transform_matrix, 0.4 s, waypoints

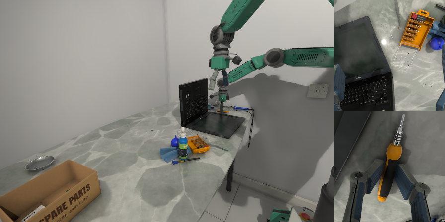R 688 -297 17, 0 0 -100, 48 -88 0, 16. L 492 138 281, 0 0 -100, 0 100 0, 116. Base. Camera 145 807 416, 69 -66 -31, -70 -71 -5
right matrix: 0.879 0.476 -0.002 0.688 0.476 -0.879 -0.002 -0.297 -0.003 0.001 -1.000 0.017; gripper: 0.016
left matrix: -1.000 0.000 -0.002 0.492 0.000 1.000 0.001 0.138 0.002 0.001 -1.000 0.281; gripper: 0.116
base: 0.000 0.000 0.000

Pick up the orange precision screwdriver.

right matrix: 0.880 0.476 0.002 0.677 0.476 -0.880 -0.003 -0.286 0.000 0.004 -1.000 0.059; gripper: 0.000
left matrix: -1.000 0.008 -0.022 0.493 0.009 0.997 -0.070 0.134 0.021 -0.071 -0.997 0.275; gripper: 0.102
